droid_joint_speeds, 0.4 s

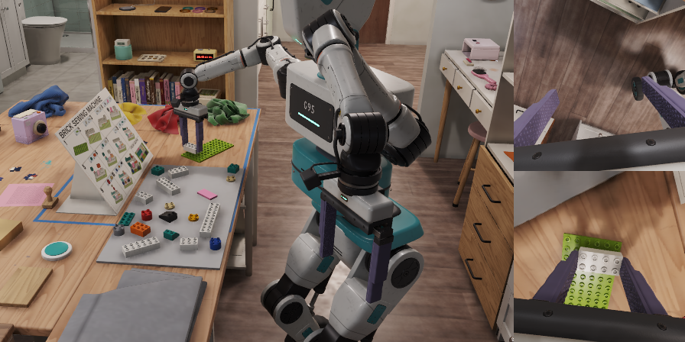R joints 79 109 -98 89 94 -71 -46, 226 -661 41, 0 0 -100, 42 -91 0, 62. L joints 143 -10 117 102 39 72 110, 354 471 288, 0 0 -100, 0 -100 0, 128. Torso joints 299. Base. Camera 838 1064 861, -41 -79 -45, -89 45 1

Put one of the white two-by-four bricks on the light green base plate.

[-0.01, -0.02, -0.03, -0.04, 0.02, 0.03, 0.00, 0.59, 0.00, 0.00, 0.00, 0.00, 0.00, 0.00, 0.00, 0.00, 0.000, 0.000, 0.000, 0.000]
